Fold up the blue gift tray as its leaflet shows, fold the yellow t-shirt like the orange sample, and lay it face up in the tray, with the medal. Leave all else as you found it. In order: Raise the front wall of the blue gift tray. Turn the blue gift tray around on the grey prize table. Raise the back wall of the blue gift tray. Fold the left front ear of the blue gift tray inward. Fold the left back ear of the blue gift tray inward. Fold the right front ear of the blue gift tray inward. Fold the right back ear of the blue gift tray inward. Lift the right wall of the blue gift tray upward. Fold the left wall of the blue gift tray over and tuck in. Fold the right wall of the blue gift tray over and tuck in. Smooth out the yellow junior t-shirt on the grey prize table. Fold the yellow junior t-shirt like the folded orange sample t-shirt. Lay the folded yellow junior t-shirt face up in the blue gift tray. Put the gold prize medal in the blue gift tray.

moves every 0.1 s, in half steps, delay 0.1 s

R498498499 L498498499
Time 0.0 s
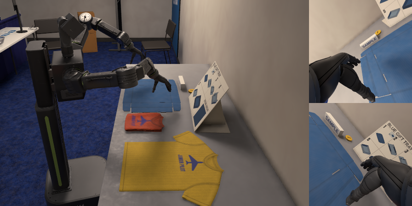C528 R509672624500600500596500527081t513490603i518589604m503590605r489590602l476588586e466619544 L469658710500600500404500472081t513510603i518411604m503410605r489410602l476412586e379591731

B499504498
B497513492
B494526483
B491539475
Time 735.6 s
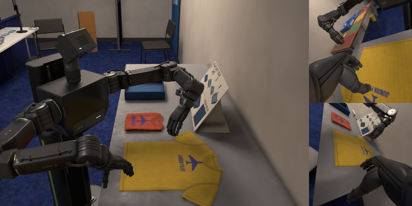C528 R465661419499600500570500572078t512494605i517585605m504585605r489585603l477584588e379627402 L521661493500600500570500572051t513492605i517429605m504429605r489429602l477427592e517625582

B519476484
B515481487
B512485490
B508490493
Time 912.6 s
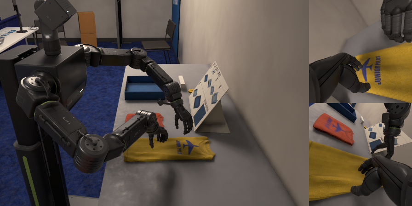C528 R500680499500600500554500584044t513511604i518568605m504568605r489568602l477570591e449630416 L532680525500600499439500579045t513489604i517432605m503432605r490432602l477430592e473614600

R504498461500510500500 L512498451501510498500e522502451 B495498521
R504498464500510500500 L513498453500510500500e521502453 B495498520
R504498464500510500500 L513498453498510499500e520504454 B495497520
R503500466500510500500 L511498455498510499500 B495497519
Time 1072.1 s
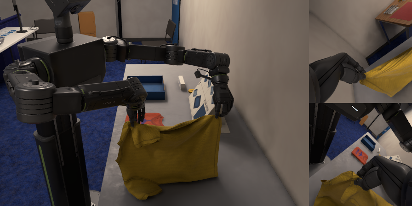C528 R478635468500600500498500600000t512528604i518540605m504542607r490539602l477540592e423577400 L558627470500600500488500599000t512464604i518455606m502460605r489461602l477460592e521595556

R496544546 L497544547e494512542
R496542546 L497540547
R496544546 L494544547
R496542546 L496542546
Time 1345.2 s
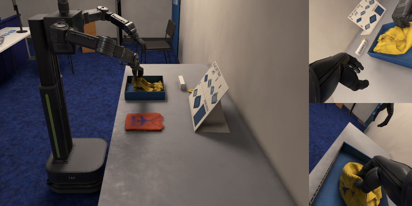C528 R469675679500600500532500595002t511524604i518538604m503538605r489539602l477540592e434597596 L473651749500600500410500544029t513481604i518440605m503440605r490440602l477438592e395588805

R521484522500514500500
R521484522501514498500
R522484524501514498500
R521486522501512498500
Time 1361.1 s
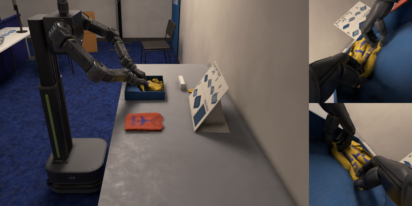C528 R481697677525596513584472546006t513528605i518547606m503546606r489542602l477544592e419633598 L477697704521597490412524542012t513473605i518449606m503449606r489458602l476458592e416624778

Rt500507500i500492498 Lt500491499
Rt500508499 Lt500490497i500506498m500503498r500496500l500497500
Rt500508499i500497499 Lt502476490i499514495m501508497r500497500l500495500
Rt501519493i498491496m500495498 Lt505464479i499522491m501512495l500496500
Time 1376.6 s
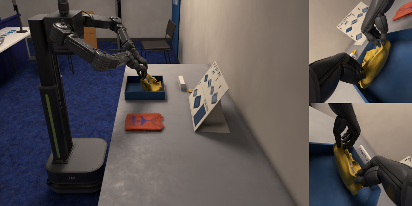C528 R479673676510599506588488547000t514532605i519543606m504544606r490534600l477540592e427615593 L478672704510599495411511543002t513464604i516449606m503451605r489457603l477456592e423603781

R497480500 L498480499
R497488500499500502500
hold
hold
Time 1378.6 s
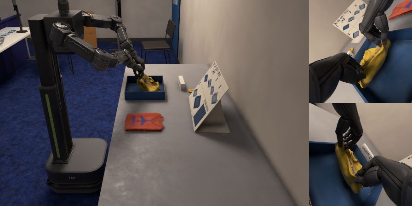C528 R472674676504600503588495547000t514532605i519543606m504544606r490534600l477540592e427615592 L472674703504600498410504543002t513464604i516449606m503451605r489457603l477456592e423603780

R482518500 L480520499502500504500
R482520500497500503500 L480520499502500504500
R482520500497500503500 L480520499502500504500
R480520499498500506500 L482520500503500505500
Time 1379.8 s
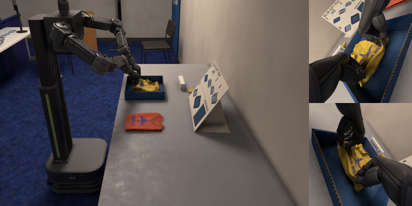C528 R464686676496600498588505547000t514532605i519543606m504544606r490533600l477540592e426620594 L464685703496600502410495543002t514464604i516449606m503451605r489457603l477456592e423608778

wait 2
R498500499
L497498500
L497500500
R496506499 L494506501
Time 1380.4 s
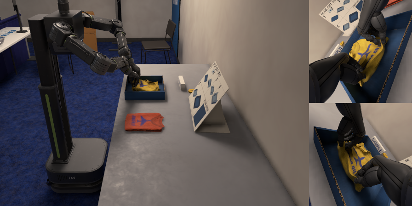C528 R463687676495600498588506547000t514532605i519543606m504544606r490533600l477540592e426621595 L463687703495600502410494543002t514464604i516449606m503451605r489457603l477456592e424609777

R494512501 L493512499
R493518499497500500500 L490516500
R493520499 L490518500
R493520499 L490518500502502501500
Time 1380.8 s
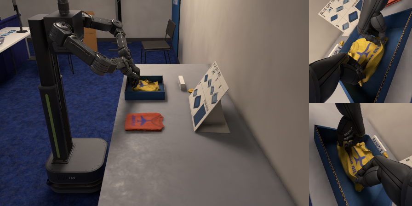C528 R463689676495600497588506547000t514532605i519543606m504544606r490533600l477540592e425622595 L462689703495600502410494543002t514464604i516449606m503451605r489457603l477456592e423611777

R493518499 L492518501
R496518499499500502500e503502505 L494520501502500501500
R496520499 L494520501502500501500
R497520500 L496520499500500503500
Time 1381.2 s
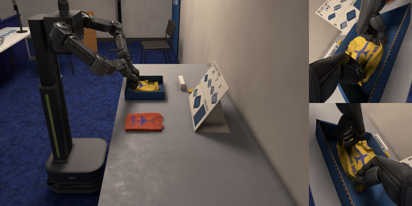C528 R462692675494600497588507547000t514532605i519543606m504544606r490533600l477540592e425623596 L461692703494600503410493543002t514464604i516449606m503451605r489457603l477456592e423612777

R497518500499500502500 L496518499
R496512499 L497514500
Li500524489
hold
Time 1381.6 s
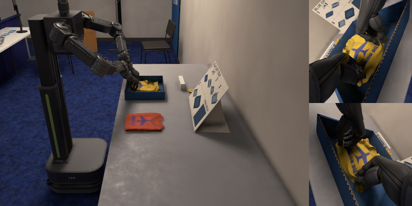C528 R462695676493600496588508547000t514532605i519543606m504544606r491533600l477540592e425624597 L461695703493600503410492544002t514464604i516449606m503451605r489457602l477456592e423614776

R498502499
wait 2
R500502500500500503500t505540475i496476487r500501500 L498502499502500501500
Rt503530484i498485492m500494496r499506502l499504500 L498502499503498503500t502476487i500517493m500506497r500497500l500497500
R500502500t500507496i499501499m499506499r498517503l498512501 Lt500498497i500503498m500497499r500493500l500490500
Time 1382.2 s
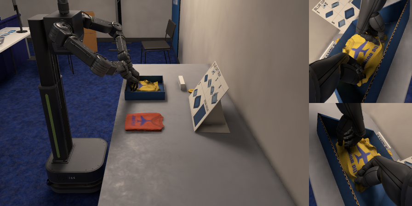C528 R462696676493600496588509547000t514532605i518543606m504544606r491534600l477540592e425624597 L461695703493600504410492543002t514464604i517449606m504451605r489457602l477456592e423614775

Rt499490499i500513500m499511499r499520502l499518500 Lt499514500i500493499m500491500r500485500l500487500
Rt499486499i501514499m499513500r499519502l500514500 Lt498516500i499491499m500490500r501486500
Rt499484500i500514499m500513501r501511500l501507499 Lt498516501i499491500m500491501r501489499l501493500
Rt500492501i500511499m500510501r501509500l501505499 Lt499507501i500493501m500494501r500496500l500496500
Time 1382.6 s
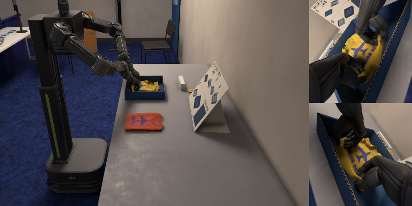C528 R462696676492600496588509547019t512524604i518555605m503555604r489555602l476557592e425624597 L461696703492600504410491543021t513477604i518444604m503443605r490443602l477443592e423614775

Rt500498500i500508499m500507500r501507499 Lt500501501i500495501
Lm500497500
Rt500502500i500502500m500503501 Lm500498500
Ri500500501m500501501 Lm500499500
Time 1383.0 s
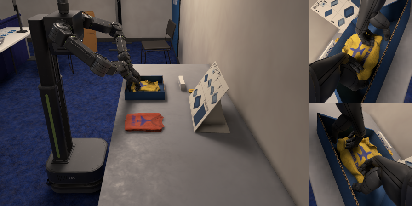C528 R462696676492600496588509547031t512519604i518564604m503562604r490562601l477561591e425624597 L461696703492600504410491543029t512481605i517440605m503439605r489441602l477440592e423614775

Ri500499501m500500501r500500501 Li500498501
Ri500498501m500499501r500499501 Lm500500501
Ri500498501r500498501 Li500499501
Ri500497501m500499501 Li500499500m500501501
Rm500499501r499498500 Lm500501500
Ri500497500
Rm500499500
Li501499500
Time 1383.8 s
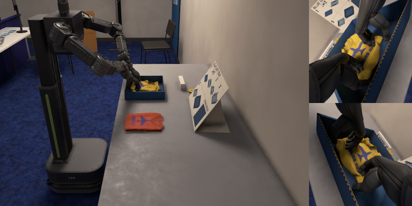C528 R462696676492600496588509547026t512520604i518558606m503559606r489559602l477561591e425624597 L461696703492600504410491543027t512480605i518441605m503441605r489441602l476440592e423614775

Rm500499500 Lm500501500
hold
R497496500 L497496500
R496478499r500499500 L497476500i500499500e505482504
R496460499 L497456500498500499500e505470509
R498446499501500498500 L498442499
R498440499r500501500 L497438500497502497500i500501500
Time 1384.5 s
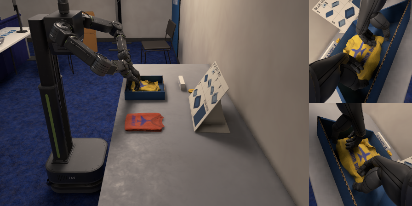C528 R462693676492600496588509547026t512520604i518558606m503559606r489559602l477561591e425623596 L461692703492600504410491543027t512480605i518440605m503441605r489441602l476440592e424612776

R497440500501500498500r500501500 L499436502
R497440497501500498500 L501438506498502496500
R500442490503500497500 L503442515498500496500
R505444481504500495500e499468473 L506444524498500496500
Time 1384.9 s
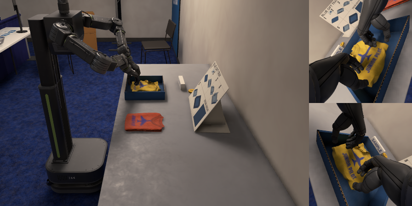C528 R462681675493600497588507547026t512520604i518558606m503559606r489559602l477561591e426617593 L461680704494600503410494544027t512480605i518441605m503442605r489441602l476440592e423605781

R508446478502500494500e499466473 L507446529498500496500
R509448474502500494500 L507446532497500495500
R509448474502500494500 L507448535497500495500
R509448474 L507448535497500495500e479464529
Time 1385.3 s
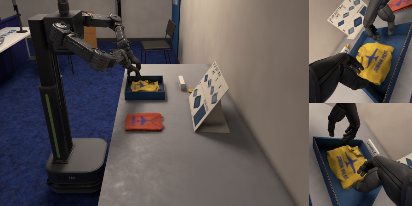C528 R463673672496600498588504547026t512520604i518558606m503559606r489559602l477561591e426613589 L463672708497600501410496544027t512480605i518441605m503442605r489441602l476440592e420601785

R509448474503500497500 L509448533
R510450472503500497500 L509448533500500497500
R509450471 L509448533
R510450469 L509448533
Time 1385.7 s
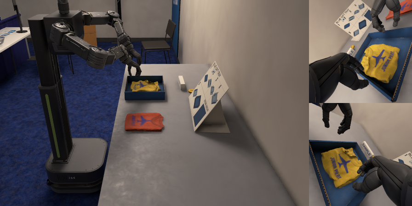C528 R465664668499600500588501547026t512520604i518558606m503559606r489559602l477561591e424608584 L465663714499600500410499544027t512480605i518441605m503442605r489441602l476440592e416594790

R510450469 L509448533
R510454472 L507452532
R507468480 L505466522
hold
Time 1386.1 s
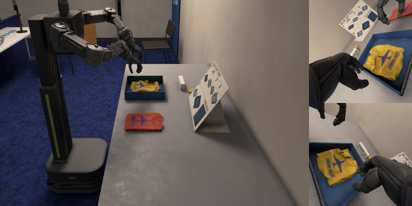C528 R468655662499600500588500547026t512520604i518558606m503559606r489559602l477561591e421602579 L466654720500600500410500544027t512480605i518441605m503442605r489441602l476440592e410589795

hold
hold
hold
R501508514502500494500t500497500i500503500m500502500r500502500l500502500 L499498502
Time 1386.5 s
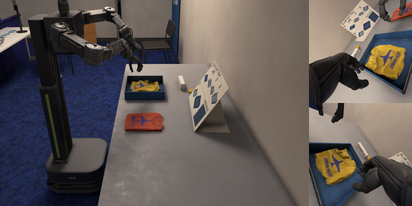C528 R468654661499600500588500547026t512520604i518558606m503559606r489559602l477561591e421602579 L467652721500600500410500544027t512480605i518441605m503442605r489441602l476440592e410588796

R504516529506498487500t500492500i500509500m500508500r500508500l500506500e510514516 L497498503
R506522539508498484500t500491500i500509500m500509500r500509500l500509500 L499498504
R507522542510498482500 L499498507
R507524542510498482500
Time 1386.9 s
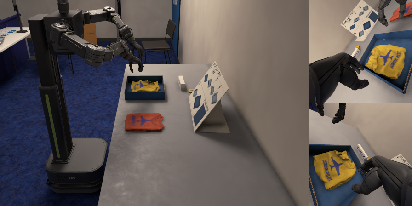C528 R469657666506600504587493548041t512513605i518566606m503566606r489567602l477568592e423605582 L467652722500600500410500544027t512480605i518441605m503442605r489441602l476440592e410588796

R507524542510498482500 L498498506
R507524542510498482500 L499498504
R507524542510498482500 L499496504
R508524540510498482500 L499496504
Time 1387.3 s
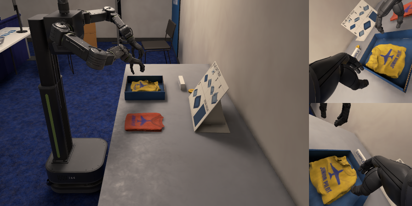C528 R471661673515599509586483548044t512511604i518568606m503568606r489569602l477570591e424610585 L467652723500600500410500544027t512480605i518441605m503442605r489441602l476440592e409588796

R507524542510496482500 L499498504498500499500
R507524542510496482500 L499498504
R505526541510498482500 L498498506
R505526541510498482500 L498498506
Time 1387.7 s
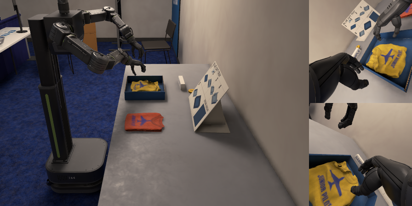C528 R473665681526595515582470549044t512511604i518568606m503568606r489569602l477570591e424620591 L467652724500600500410500544027t512480605i518441605m503442605r489441602l476440592e408588797

R506526539510498482500 L498498506
R506526539510498482500e494540532 L499498504
R508526538510498482500e493540533 L499496504
R508528538511500481500e490544534 L499496504501500498500
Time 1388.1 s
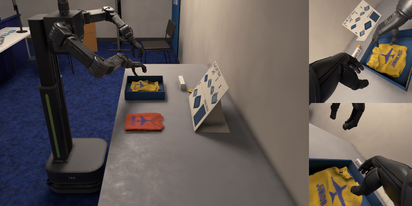C528 R475669688534592520579460548044t512511604i518568606m503568606r489569602l477570591e423625595 L467652725500600499410500544027t512480605i518441605m503442605r489441602l476440592e408588798

R509530536513500482500 L499498504
R509532536513500482500 L499498504
R509532536511500481500 L499498504
R506534536511500481500 L499496504
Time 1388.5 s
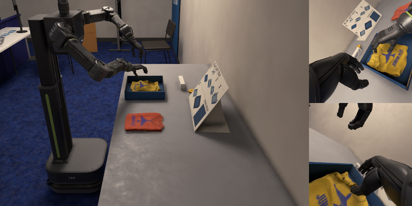C528 R477675695544586526574449545044t512511604i518568606m503568606r489569602l477570591e421633601 L467652726501600500410501544027t512480605i518441605m503442605r489441602l476440592e407588798

R506534534511500481500 L499496504
R506538524 L499496504
R507542514 L499498504
R505530504
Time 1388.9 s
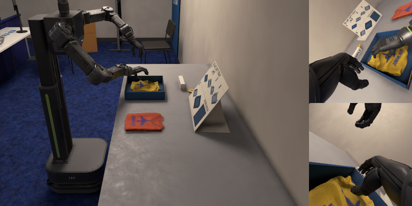C528 R479681701552579531568439542044t512511604i518568606m503568606r489569602l477570591e416641607 L468651727501600500410501544027t512480605i518441605m503442605r489441602l476440592e406588798

hold
L498498499
hold
hold
R498500499
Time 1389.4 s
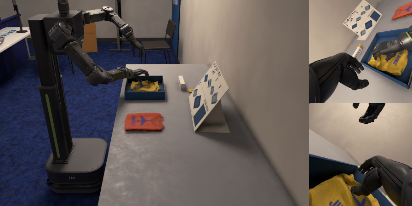C528 R480685702553579531567439541044t512511604i518568606m503568606r489569602l477570591e415644610 L468651728501600500410501544027t512480605i518441605m503442605r489441602l476440592e406588799

hold
R504502501
R507506504
R512508505503500500500
R512510505
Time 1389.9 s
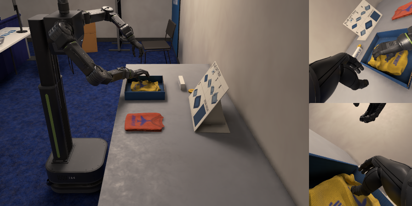C528 R481686702553579532567439541044t512511604i518568606m503568606r489569602l477570591e415644611 L468651728501600500410501544027t512480605i518441605m503442605r489441602l476440592e406588799

R512508505
R512510505
R512508505
R513508506e509494518
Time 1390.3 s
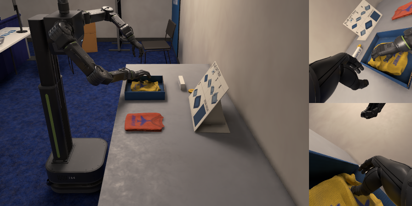C528 R483687703553579532567438541044t512511604i518568606m503568606r489569602l477570591e415645613 L468651728501600500410501544027t512480605i518441605m503442605r489441602l476440592e406588799

R513506506
R513504506
R513502506
R515500507
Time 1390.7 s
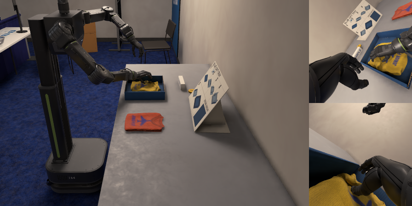C528 R486689705553579532567438541044t512511604i518568606m503568606r489569602l477570591e416644616 L468651728501600500410501544027t512480605i518441605m503442605r489441602l476440592e406588799

R515498507
R515498507
R515494507
R515494507
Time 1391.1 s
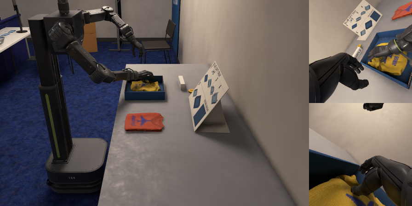C528 R489689706553579532567438541044t512511604i518568606m503568606r489569602l477570591e417644619 L468651728501600500410501544027t512480605i518441605m503442605r489441602l476440592e406588799

R515492504
R515490504
R515490504
R513490506
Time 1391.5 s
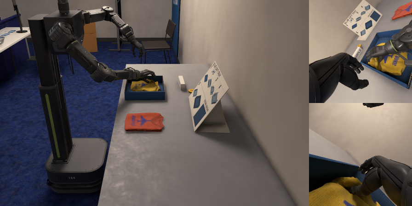C528 R492687708553579532567438541044t512511604i518568606m503568606r489569602l477570591e419642621 L468651728501600500410501544027t512480605i518441605m503442605r489441602l476440592e406588799

R513490506
R512490505
R507490504
hold
